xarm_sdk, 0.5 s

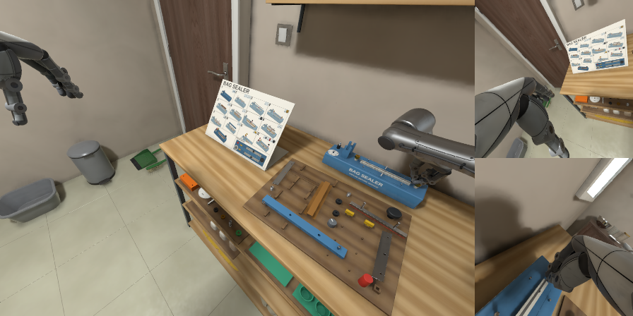R 623 -600 87, -1 -3 -100, -47 -88 3, 0, tips 18 44 133, 24 46 132, 6 44 129, -11 47 60. L 472 401 413, 0 0 -100, -100 0 0, 104, tips 9 10 133, 25 -112 135, 6 -113 135, -11 -113 131. Base. Camera 140 7 572, 76 4 -65, 6 -100 0
right.set_servo_cartesian([623.2, -600.1, 87.3, 178.2, -0.1, -28.0])
right.set_gripper_position(0)
right.move_thumb(17.5, 43.9, 133.1)
right.move_index(24.2, 46.4, 132.0)
right.move_middle(6.0, 44.0, 129.0)
right.move_ring(-10.7, 46.8, 60.2)
left.set_servo_cartesian([472.2, 400.7, 413.2, 179.9, -0.1, -90.0])
left.set_gripper_position(850)
left.move_thumb(8.8, 10.0, 133.1)
left.move_index(24.9, -112.4, 134.9)
left.move_middle(6.5, -112.6, 135.3)
left.move_ring(-11.3, -113.3, 131.3)
base.move(0.0, 0.0, 0.0)

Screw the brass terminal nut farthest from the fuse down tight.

right.set_servo_cartesian([620.6, -602.6, 96.8, 177.9, 0.1, -28.3])
right.move_thumb(20.2, 70.7, 121.5)
right.move_index(21.8, 41.6, 129.9)
right.move_middle(5.3, 43.2, 128.9)
right.move_ring(-10.7, 46.1, 60.6)
left.set_servo_cartesian([472.1, 399.0, 413.9, 179.9, 0.0, -90.0])
base.move(-0.2, 0.0, -0.1)
